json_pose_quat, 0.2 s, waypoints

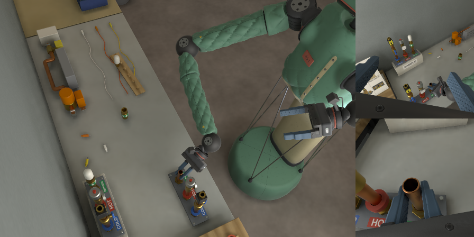R 804 90 90, 82 21 -54, 25 -97 0, 21. L 566 260 661, 83 -42 -38, -55 -75 -38, 110. Base. Camera 1135 555 1523, -27 -44 -86, -90 43 6
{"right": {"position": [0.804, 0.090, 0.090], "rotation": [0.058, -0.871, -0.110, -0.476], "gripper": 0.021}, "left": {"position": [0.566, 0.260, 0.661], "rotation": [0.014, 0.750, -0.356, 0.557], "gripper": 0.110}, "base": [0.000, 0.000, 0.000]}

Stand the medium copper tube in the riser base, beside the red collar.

{"right": {"position": [0.804, 0.089, 0.071], "rotation": [0.060, -0.873, -0.108, -0.472], "gripper": 0.000}, "left": {"position": [0.567, 0.260, 0.660]}}
